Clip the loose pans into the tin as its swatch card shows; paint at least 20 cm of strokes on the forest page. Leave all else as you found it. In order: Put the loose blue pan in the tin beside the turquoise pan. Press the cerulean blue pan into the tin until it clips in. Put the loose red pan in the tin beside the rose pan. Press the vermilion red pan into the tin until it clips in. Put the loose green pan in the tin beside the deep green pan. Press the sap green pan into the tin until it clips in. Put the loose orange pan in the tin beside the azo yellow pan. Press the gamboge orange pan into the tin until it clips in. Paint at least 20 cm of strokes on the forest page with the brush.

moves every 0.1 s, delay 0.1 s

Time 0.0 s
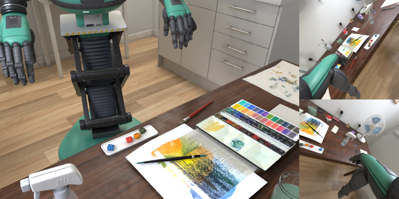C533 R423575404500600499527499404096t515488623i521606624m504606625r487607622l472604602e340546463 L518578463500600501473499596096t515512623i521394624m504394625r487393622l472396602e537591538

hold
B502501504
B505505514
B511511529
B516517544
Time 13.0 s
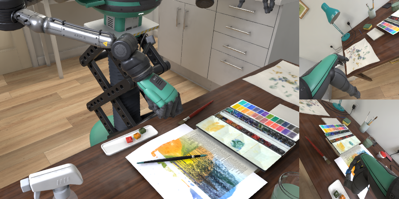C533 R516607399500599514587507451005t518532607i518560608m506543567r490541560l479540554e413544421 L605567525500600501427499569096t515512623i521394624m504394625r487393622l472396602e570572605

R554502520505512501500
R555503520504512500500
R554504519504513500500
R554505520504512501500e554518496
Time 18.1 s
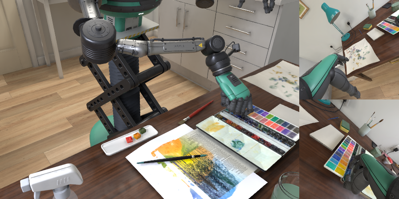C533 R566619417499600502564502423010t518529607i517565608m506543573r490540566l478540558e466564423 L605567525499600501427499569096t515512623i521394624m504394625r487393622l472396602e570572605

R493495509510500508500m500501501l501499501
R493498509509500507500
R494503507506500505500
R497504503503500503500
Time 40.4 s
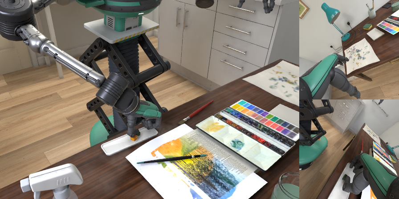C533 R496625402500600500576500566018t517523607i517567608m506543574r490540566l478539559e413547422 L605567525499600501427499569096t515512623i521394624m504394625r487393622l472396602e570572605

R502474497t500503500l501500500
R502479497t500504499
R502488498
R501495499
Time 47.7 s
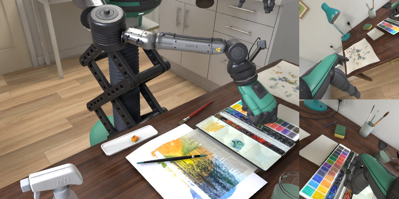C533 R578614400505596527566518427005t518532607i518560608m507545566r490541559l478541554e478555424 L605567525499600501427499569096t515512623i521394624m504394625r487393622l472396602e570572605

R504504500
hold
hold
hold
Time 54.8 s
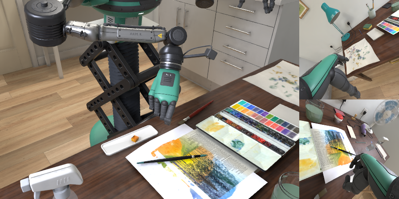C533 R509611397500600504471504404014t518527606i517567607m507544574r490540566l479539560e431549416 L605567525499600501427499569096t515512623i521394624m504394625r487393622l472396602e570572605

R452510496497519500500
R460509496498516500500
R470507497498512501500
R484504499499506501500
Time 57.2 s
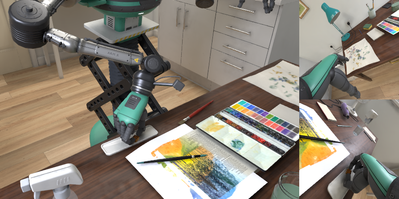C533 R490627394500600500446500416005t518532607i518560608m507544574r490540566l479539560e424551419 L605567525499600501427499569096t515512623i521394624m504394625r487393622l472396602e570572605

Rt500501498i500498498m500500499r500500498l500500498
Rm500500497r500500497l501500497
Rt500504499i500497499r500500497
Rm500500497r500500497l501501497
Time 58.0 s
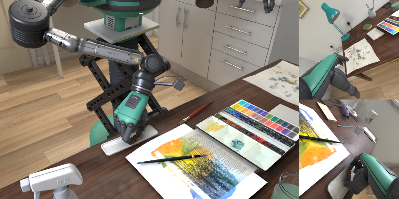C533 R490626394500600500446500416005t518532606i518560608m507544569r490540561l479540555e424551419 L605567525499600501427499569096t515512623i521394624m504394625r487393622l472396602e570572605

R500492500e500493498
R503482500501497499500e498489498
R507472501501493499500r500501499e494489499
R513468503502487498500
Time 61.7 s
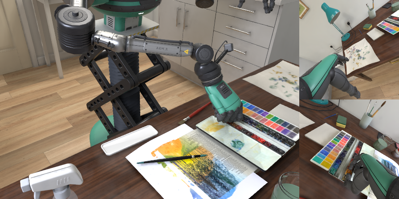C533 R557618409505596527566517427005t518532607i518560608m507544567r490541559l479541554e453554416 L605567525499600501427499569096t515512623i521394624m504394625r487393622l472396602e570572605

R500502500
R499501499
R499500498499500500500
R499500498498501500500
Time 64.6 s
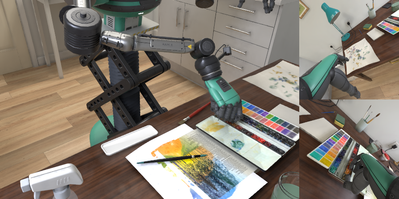C533 R556618409496600505564506423010t518529607i517565608m507543574r490541565l478539559e458554417 L605567525499600501427499569096t515512623i521394624m504394625r487393622l472396602e570572605

R493499509509500508500e505494499
R495503507506500505500
R497504503
R498505502501500501500
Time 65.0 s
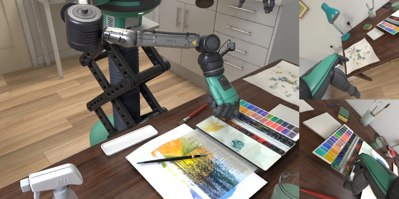C533 R553618413488598515563519424010t518529607i517565608m507543574r490540566l478539560e459553417 L605567525499600501427499569096t515512623i521394624m504394625r487393622l472396602e570572605

hold
R500502500
R500503500
hold
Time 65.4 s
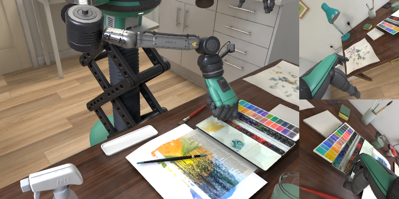C533 R553619413487598516563520425010t518529607i518564608m507543574r490540566l478539560e459553417 L605567525499600501427499569096t515512623i521394624m504394625r487393622l472396602e570572605

R499503500i500501500
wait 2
Ri500502501
hold
R496495497500502498500t499498500i499504501
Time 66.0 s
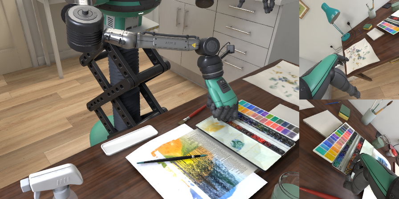C533 R553620413488598516563520425010t518529607i518564607m507543574r490540566l478539560e459554417 L605567525499600501427499569096t515512623i521394624m504394625r487393622l472396602e570572605

R490483490500507495500i499505501
R481477478500511491500i499503501
R471482467500513488500t500499500i500499500
R463492460501515487500
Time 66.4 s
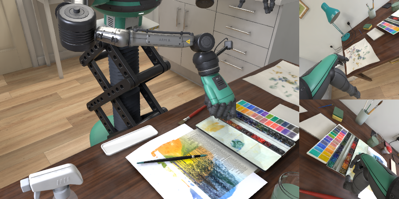C533 R550615409496599516557516420014t517527607i517569608m507543574r490540566l479539560e452552416 L605568525499600501427499569096t515512623i521394624m504394625r487393622l472396602e570572605

R461497457501515487500e451492501
R461500456500515487500e455490504
R461500456500515488500
R461500456500515488500
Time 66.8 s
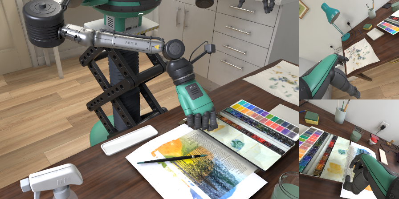C533 R535613392517597515542507409013t517527607i517567608m507543574r490540566l479539560e433549416 L605567525499600501427499569096t515512623i521394624m504394625r487393622l472396602e570572605

R461501457500514487500
R465501461500513488500
R472500468500511491500
R482500480500507494500
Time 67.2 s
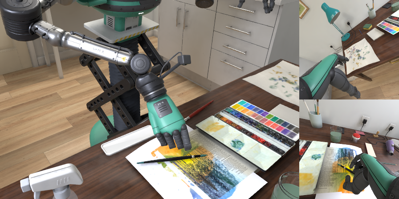C533 R521612374536593510524501403013t517527607i517567608m507543574r490540566l479539560e419546419 L605567525499600501427499569096t515512623i521394624m504394625r487393622l472396602e570572605

R491500491
R498500498
hold
hold
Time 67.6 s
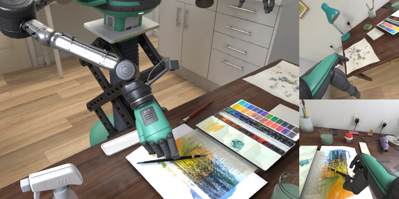C533 R516612369542591508518500402013t517527607i517567608m507543574r490540566l479539560e416545420 L605567525499600501427499569096t515512623i521394624m504394625r487393622l472396602e570572605

hold
R500512501500502500500
R500523501
R500526502500502500500
R500519501
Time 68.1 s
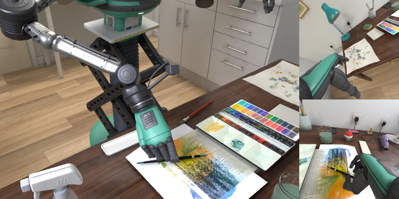C533 R516618369542591507516501401013t517527607i517567608m507543574r490540566l479539560e417548420 L605567525499600501427499569096t515512623i521394624m504394625r487393622l472396602e570572605

R500511500
R499505500
hold
hold
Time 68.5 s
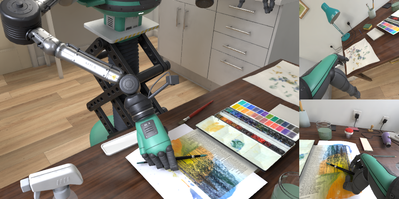C533 R516623369542591507515500401013t517527607i517567608m507543574r490540566l479539560e418549420 L605567525499600501427499569096t515512623i521394624m504394625r487393622l472396602e570572605

hold
Rt501505500i501495500
hold
Rt500504500i500495500
Rt500502500i501495500
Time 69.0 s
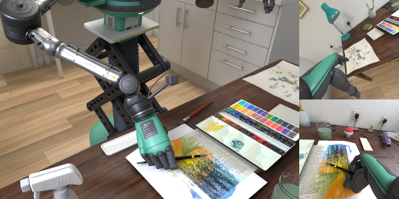C533 R516623369542591507515500401006t518531607i518562608m507543574r490540566l479539560e418549420 L605567525499600501427499569096t515512623i521394624m504394625r487393622l472396602e570572605

Ri501495500
Rt500502500i501495500
Rt500503500i500495500
Rt500504500i500495500
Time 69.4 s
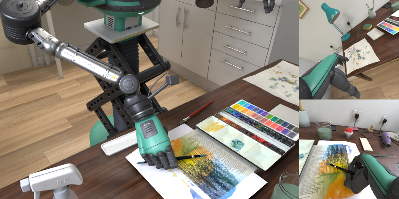C533 R516623369542591507515500401002t518533607i519557608m507543574r490540566l479539560e418549420 L605567525499600501427499569096t515512623i521394624m504394625r487393622l472396602e570572605

Ri501495500
Rt500500499i500499499
Rt500502497i500497497m500500499r500500499l500500499
Rt500504497i500496497m500500497r500500497l501500497
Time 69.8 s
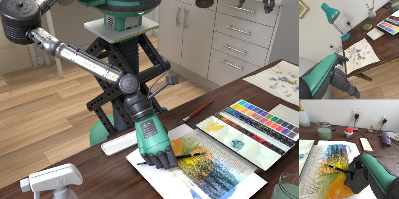C533 R516622369542591507515500401000t518535606i519554608m507543574r490540566l478539559e418549420 L605567525499600501427499569096t515512623i521394624m504394625r487393622l472396602e570572605

hold
Rt500503499m500500497r500500497l501501497
Rt500502500i500497499m500500497r500500497
Rm500500497l500501498
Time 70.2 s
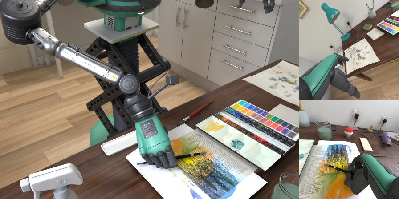C533 R516622369542591507515500401000t518535606i519554608m507544570r490540562l479540556e418549420 L605567525499600501427499569096t515512623i521394624m504394625r487393622l472396602e570572605

Rt500502499r499501498
R500498500
R500494500
R502486499499500501500
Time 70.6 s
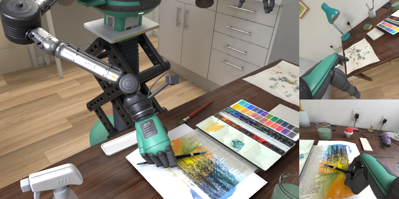C533 R516622369542591507515500401000t518535606i519553608m507544568r490541560l479540554e418549420 L605567525499600501427499569096t515512623i521394624m504394625r487393622l472396602e570572605

R504477496499499502500
R507475493498498505500e506491495
R509480490497496510500
R512486488496495514500
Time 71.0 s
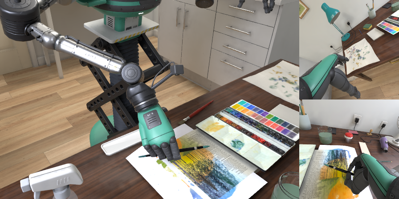C533 R518613366535593505518498402000t518535606i519553608m507544568r490541560l479540554e420546419 L605567525499600501427499569096t515512623i521394624m504394625r487393622l472396602e570572605

R514490486496494516500
R515491485495494517500
R515492484495494517500
R515492484495494516500
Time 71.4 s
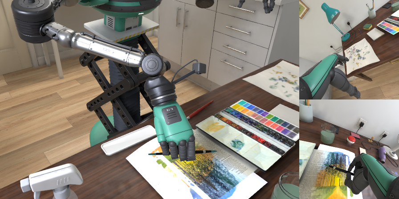C533 R523610361515599502525498403000t518535606i519553608m507544568r490541560l479540554e429547416 L605567525499600501427499569096t515512623i521394624m504394625r487393622l472396602e570572605

R515492484494494516500
R515492485494494516500
R515492485494494516500t501503499i501496497
R514492485495494516500m500500499l500500499
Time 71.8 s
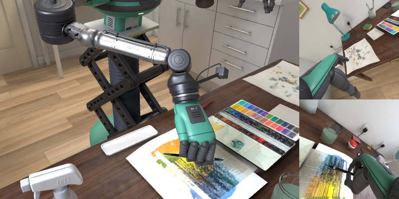C533 R528607354490599494535498406000t518535606i519553608m507544568r490541560l479540554e447547414 L605567525499600501427499569096t515512623i521394624m504394625r487393622l472396602e570572605

R514492485495494516500t501504499m500501498r500501499
R513493487495495514500t500505498i501495497m500501498r500501498l500501498
R511495489496496511500m500500497r500501498
R506496493497497507500t500504498i501496497m500500498r500501498l500501498
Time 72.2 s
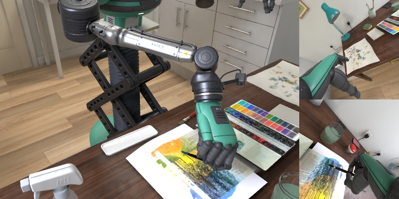C533 R533604348472595487542500409000t518535607i519553608m507544565r490542558l478541553e461546415 L605568525499600501427499569096t515512623i521394624m504394625r487393622l472396602e570572605

Rt500502499i500497498l501500500
R500499499m499500502r500500501l501499501
Rr500499502l501499502
Rm500500503r500499502
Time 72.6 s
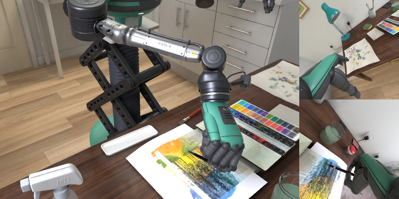C533 R533604347469594485543500410000t518534607i519553608m506544566r490542558l479541553e463546416 L605567525499600501427499569096t515512623i521394624m504394625r487393622l472396602e570572605

hold
hold
R499508502
R498517505
R494517512
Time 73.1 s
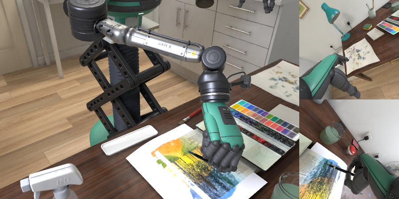C533 R533604347469594485543500410000t518534607i519553608m507544567r490541559l479541554e462546416 L605567525499600501427499569096t515512623i521394624m504394625r487393622l472396602e570572605

R488510518e481500496
R483504523e473496495
R481502526
R481501528t501503499i501497498
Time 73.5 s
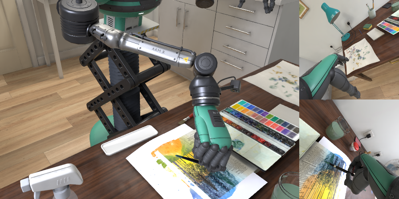C533 R529609354469594485543499410000t518534607i519553608m507544567r490541559l479541554e455547415 L605567525499600501427499569096t515512623i521394624m504394625r487393622l472396602e570572605

R481500528i501496498m500500499
R481500527t500504498r500501499l500500499
R481499527i501496497m500500498r500501498
R481499527t500505498i501495497m500500497r500501498l500501498
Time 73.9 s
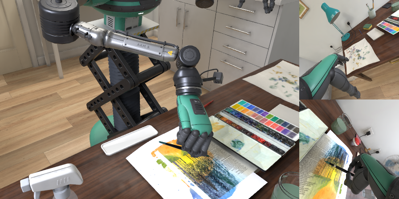C533 R521610366470594485543499410000t518535607i519553608m507544566r490542559l479541553e441546414 L605568525499600501427499569096t515512623i521394624m504394625r487393622l472396602e570572605

R481499527r500501498
R481497526m500501498
R485492523
R499485514e498492499
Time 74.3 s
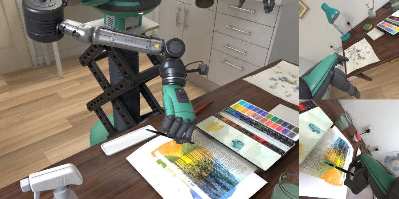C533 R513609377470594485543499410000t518535607i520553608m507545563r490543557l478542552e432545415 L605567525499600501427499569096t515512623i521394624m504394625r487393622l472396602e570572605

R517480505
R536483496
R549490492t500503499i500497498
R555495489t500502499m500499502r500499501l500499501
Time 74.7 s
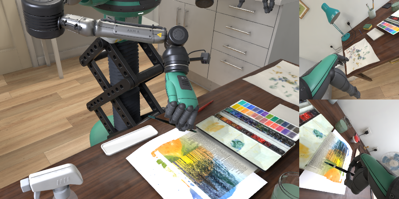C533 R519603379469594485543500410000t518535607i520553608m507545563r490543557l478542552e438544414 L605567525499600501427499569096t515512623i521394624m504394625r487393622l472396602e570572605

R553498489m500499503r500499502l501499502
R543502491t500503499
R531508493
R517514496t501504498i501496497e520502504
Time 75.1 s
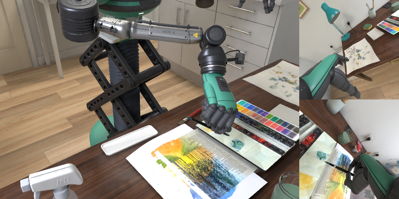C533 R539602375469594486543501410000t518535607i519553608m507544566r490542559l479541553e459546415 L605568525499600501427499569096t515512623i521394624m504394625r487393622l472396602e570572605

R507517498m500500499r500500499l500501499e510503503
R501511498m500500498r500501498e503503501
R500504498t500502499i500497498m500500499r500500499l500500499
R501500499m500500501r500500501l500499501
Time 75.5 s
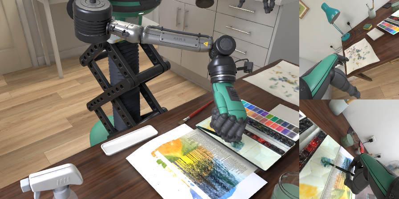C533 R544608374469594486543500410000t518535606i519553608m507544565r490542558l479541553e465548417 L605567525499600501427499569096t515512623i521394624m504394625r487393622l472396602e570572605

Ri500498499m500500502r500499502
R501499502m500500502
R500499503
hold
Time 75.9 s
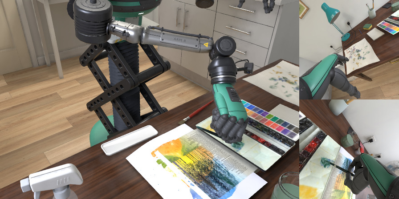C533 R544608373469594485543500410000t518534606i519553608m507544566r490542559l478540554e465548417 L605567525499600501427499569096t515512623i521394624m504394625r487393622l472396602e570572605

R498500502
R497500501
R497500500
R498500499
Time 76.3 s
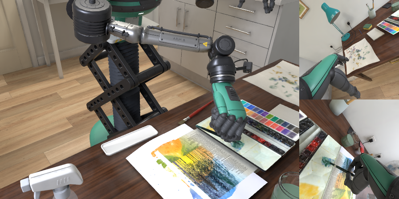C533 R544608374469594485543500410000t518534606i519553608m507544567r490542559l478540554e464548416 L605567525499600501427499569096t515512623i521394624m504394625r487393622l472396602e570572605

R499500498
hold
R500499498
R501499498
